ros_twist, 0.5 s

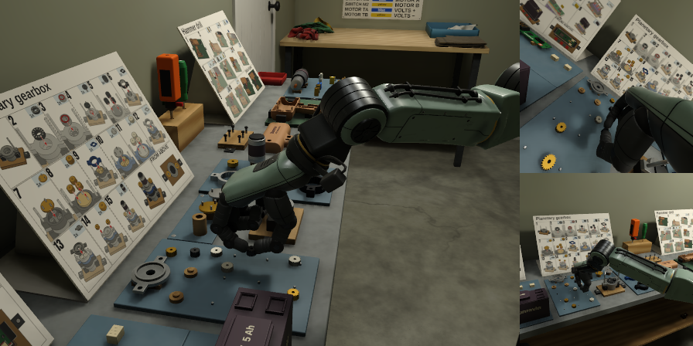R 643 55 27, 6 -2 -100, 91 -41 6, 0, tips 22 40 129, 25 66 131, 8 53 78, -13 50 70. Camera 753 659 437, -19 -89 -42, -98 21 0

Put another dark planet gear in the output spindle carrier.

twist: {linear: {x: -0.056, y: -0.126, z: 0.148}, angular: {x: 0.00, y: -0.01, z: 0.16}}
gripper: {position: 0.000}
thumb: {thumb_x: 0.000, thumb_y: 0.000, thumb_z: 0.000}
index: {index_x: 0.000, index_y: 0.000, index_z: 0.000}
middle: {middle_x: 0.000, middle_y: 0.000, middle_z: 0.000}
ring: {ring_x: 0.000, ring_y: 0.000, ring_z: 0.000}
